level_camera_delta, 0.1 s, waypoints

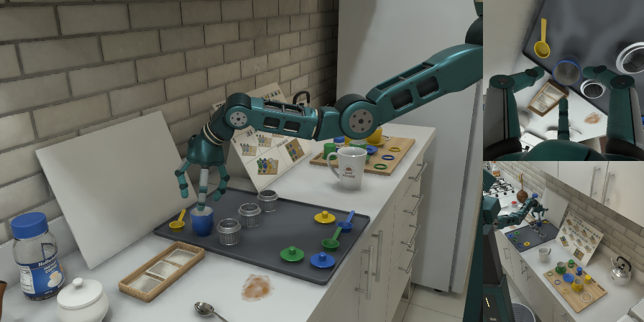R -121 435 961, -18 98 -4, 90 14 -42, 71, tips 0 -44 152, 38 22 152, -38 22 152. Base. Camera 539, -2 34 94, 100 5 0

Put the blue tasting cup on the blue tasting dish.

R500538502500502500501t500500500i501500500m499500500 B501500500
